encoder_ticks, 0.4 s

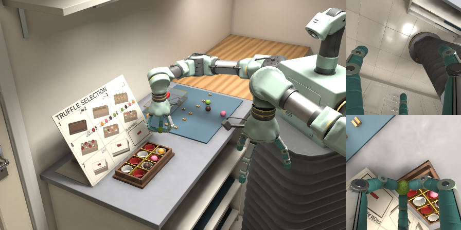R joints 66 63 -62 102 -141 122 113, 463 -389 937, -1 0 -100, 48 88 0, 22, tips 0 -20 132, 17 9 132, -16 9 132. L joints 114 43 -85 113 -111 128 -62, 409 192 1158, 0 0 -100, 0 -100 0, 142, tips 0 82 147, 71 -41 147, -71 -41 147. Torso joints 380. Base. Camera 946 860 1786, -34 -79 -50, -92 40 0
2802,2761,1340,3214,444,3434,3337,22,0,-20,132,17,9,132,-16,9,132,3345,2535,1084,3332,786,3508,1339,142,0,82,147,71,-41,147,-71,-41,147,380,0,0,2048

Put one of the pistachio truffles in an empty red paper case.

2866,2561,1296,3058,377,3466,3402,7,0,-17,131,13,6,129,-13,6,130,3345,2536,1084,3333,786,3508,1339,142,0,82,147,71,-41,147,-71,-41,147,380,0,0,2048
